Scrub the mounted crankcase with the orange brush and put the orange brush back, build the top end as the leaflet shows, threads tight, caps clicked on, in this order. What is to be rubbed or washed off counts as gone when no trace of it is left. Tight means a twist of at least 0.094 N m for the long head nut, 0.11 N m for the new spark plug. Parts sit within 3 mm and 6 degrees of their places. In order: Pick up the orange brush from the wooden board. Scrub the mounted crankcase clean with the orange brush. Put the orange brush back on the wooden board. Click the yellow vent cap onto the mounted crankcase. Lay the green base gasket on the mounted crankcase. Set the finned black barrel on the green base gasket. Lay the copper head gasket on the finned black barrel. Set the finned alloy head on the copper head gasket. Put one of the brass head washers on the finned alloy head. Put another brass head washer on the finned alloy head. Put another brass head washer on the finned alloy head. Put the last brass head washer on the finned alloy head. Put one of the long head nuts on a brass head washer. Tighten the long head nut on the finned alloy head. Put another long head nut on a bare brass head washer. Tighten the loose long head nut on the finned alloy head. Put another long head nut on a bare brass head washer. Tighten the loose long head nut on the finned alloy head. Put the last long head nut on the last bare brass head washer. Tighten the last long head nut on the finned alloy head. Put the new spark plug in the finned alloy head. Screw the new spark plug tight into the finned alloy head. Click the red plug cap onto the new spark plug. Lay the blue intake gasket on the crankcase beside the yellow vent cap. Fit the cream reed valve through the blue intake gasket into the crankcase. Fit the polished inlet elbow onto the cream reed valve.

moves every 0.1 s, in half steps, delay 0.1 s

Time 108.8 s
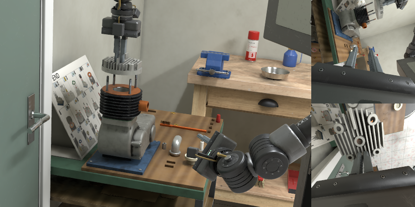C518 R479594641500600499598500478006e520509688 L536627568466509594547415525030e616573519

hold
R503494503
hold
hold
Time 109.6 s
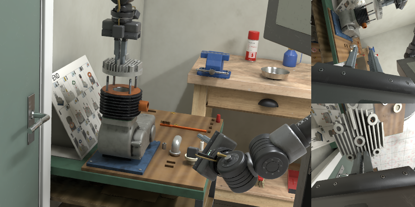C518 R480596642501600503598499478006e520511684 L537627568466509594547415525030e616573519

R503514501
R501506504
R501500504
hold
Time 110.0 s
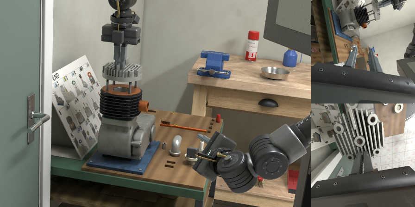C518 R480599642501600503598500478006e520513684 L536627568466509594547415525030e616573519

hold
hold
hold
R503504501
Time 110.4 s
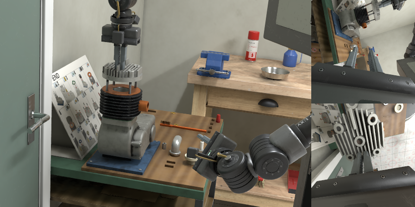C518 R480599642501600503598500478006e520513684 L536627568466509594547415525030e616573519

R503512501
R504528500
R503538501
R503540501
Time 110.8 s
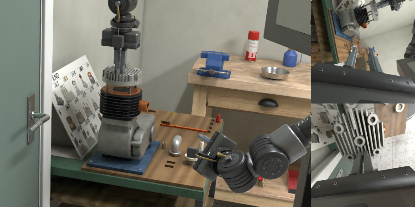C518 R480605642501600503598500478006e519517684 L537627568466509594547415525030e616573519

R501530502
R503516501
R503508501
hold
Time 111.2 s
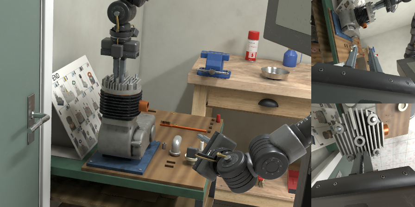C518 R480610642501600503598500478006e519520684 L536627568466509594547415525030e616573519

hold
R503500501
hold
hold
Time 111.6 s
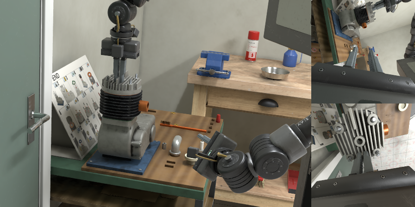C518 R480610642501600503598500478006e519520684 L537627568466509594547415525030e616573519

R503504501500500500510
hold
hold
hold
R501492502
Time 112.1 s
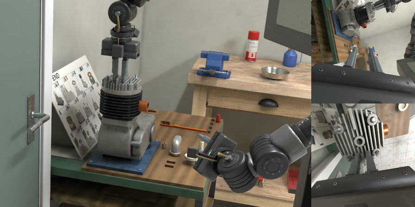C518 R480610642500600503598500478015e519520684 L537627568466509594547415525030e616573519

R501474502
R499456515500508500514
R499448543500522500500
R496454576500538500500
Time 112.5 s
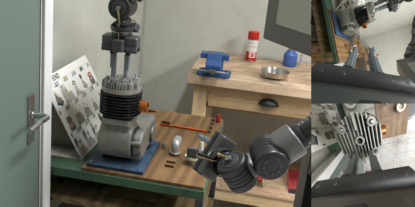C518 R480603645501600503596500473030e518515688 L537627568466509594547415525030e616573519

R495466602500550500500
R494480615500556500500e483470615
R495490617500558500500
R496502610500560500500
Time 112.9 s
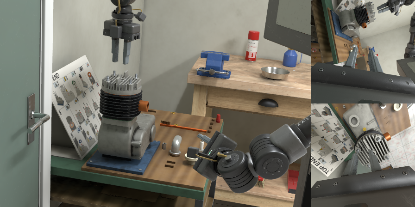C518 R479598665501600502581501441030e515510709 L536627569466509594547415525030e616573519

R497518599500562500500
R496538587500560500500
R496560581500560500500
R497580572500558500500
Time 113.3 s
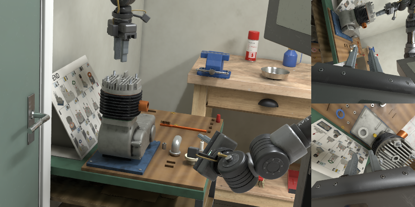C518 R478605683501600501550501414030e514515727 L537627568466509594547415525030e616573519

R496594563500558500500
R496604559500560500500
R497604555501560502500
R498608556501560502500
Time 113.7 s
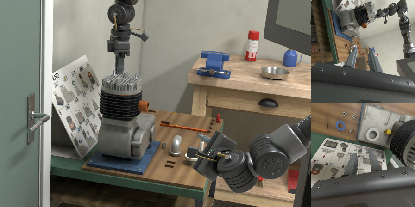C518 R477624695502600501513501401030e513529735 L537627568466509593547415525030e616573519

R498608556501560502500
R498608556499560503500e509570524
R498606556499560503500
R498606556499558503500
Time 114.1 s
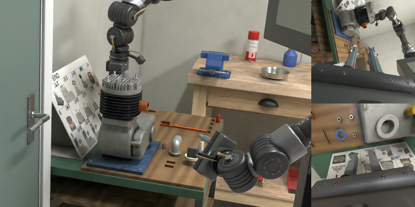C518 R477645706501600500472501404030e515543740 L537627568466509594547415525030e616573519

R498606556501558502500
R498602552501556502500
R498594546501550502500
R497576533499536503500
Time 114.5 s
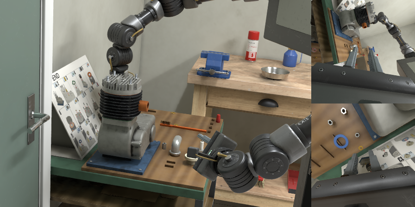C518 R476665716501600500439501421030e519558740 L537627568466509593547415525030e616573519

R499558520499520503500
R500538506500508500500
R500522500500502500500
R499510498
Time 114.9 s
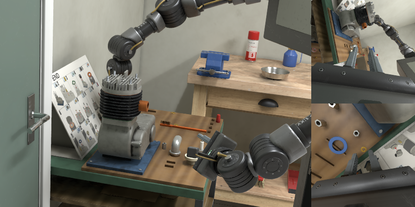C518 R476674718501600500432500427030e520565736 L537627568466509594547415525030e616573519

hold
R500500500
hold
hold
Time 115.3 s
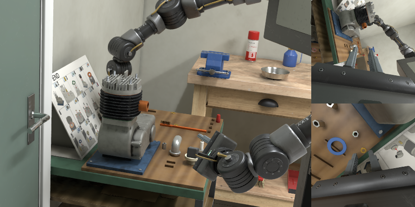C518 R476674718500600500432500427030e520565736 L537627568466509594547415525030e616573519

hold
hold
R500500500
R499502498
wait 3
